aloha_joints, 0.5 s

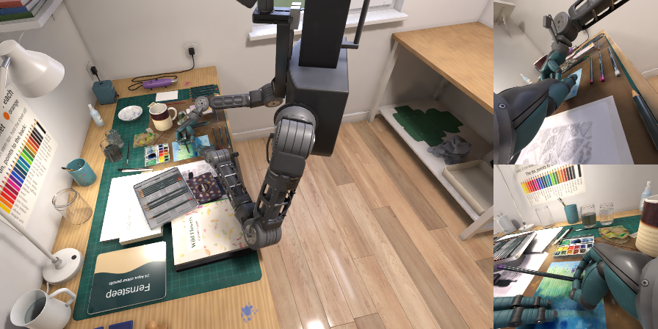R joints 23 22 -28 83 70 -53 7, 564 -55 759, -24 67 -70, 94 33 -1, 0, tips 16 36 106, 20 52 108, 6 45 63, -10 43 56. L joints 8 29 -48 115 15 -47 14, 424 -3 727, 18 -17 -97, -71 66 -25, 21, tips 55 -104 75, 24 -133 108, 5 -146 109, -15 -135 107. Torso joints 368. Base. Camera 23 804 1678, 18 -64 -75, -98 -22 -5
[0.139, 0.505, -0.838, 2.006, 0.254, -0.812, 0.241, 0.22, 0.055, -0.104, 0.075, 0.024, -0.133, 0.108, 0.005, -0.146, 0.109, -0.015, -0.135, 0.107, 0.399, 0.379, -0.497, 1.444, 1.217, -0.933, 0.129, 0.00, 0.016, 0.036, 0.106, 0.020, 0.052, 0.108, 0.006, 0.045, 0.063, -0.010, 0.043, 0.056, 0.368, 0.000, 0.000, 0.000]

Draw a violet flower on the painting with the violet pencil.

[0.151, 0.497, -0.848, 1.990, 0.267, -0.860, 0.238, 0.06, 0.055, -0.104, 0.075, 0.024, -0.124, 0.115, 0.004, -0.144, 0.111, -0.015, -0.132, 0.110, 0.398, 0.376, -0.498, 1.445, 1.215, -0.932, 0.133, 0.00, 0.020, 0.054, 0.095, 0.022, 0.036, 0.096, 0.006, 0.045, 0.063, -0.010, 0.043, 0.056, 0.367, 0.000, 0.000, 0.000]
